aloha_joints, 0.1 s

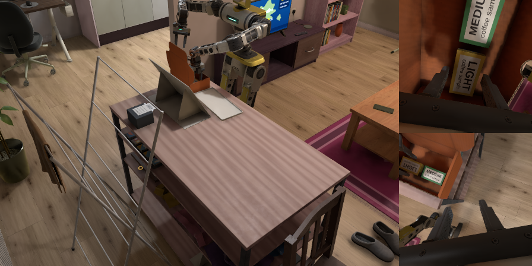R joints 67 72 -63 133 78 -75 26, 390 -220 1041, 35 23 -91, 55 -84 0, 50. L joints 91 16 -114 87 93 -67 -22, 448 42 899, 0 0 -100, -100 4 0, 60. Torso joints 472. Base. Camera 1604 1643 2058, -46 -63 -63, -80 60 -1
[1.586, 0.273, -1.985, 1.513, 1.616, -1.162, -0.382, 0.55, 1.165, 1.265, -1.106, 2.315, 1.353, -1.316, 0.451, 0.45, 0.472, 0.000, 0.000, 0.000]

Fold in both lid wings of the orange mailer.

[1.647, 0.302, -1.942, 1.559, 1.657, -1.224, -0.380, 0.55, 1.147, 1.260, -1.081, 2.193, 1.467, -1.195, 0.115, 0.38, 0.472, 0.000, 0.000, 0.000]
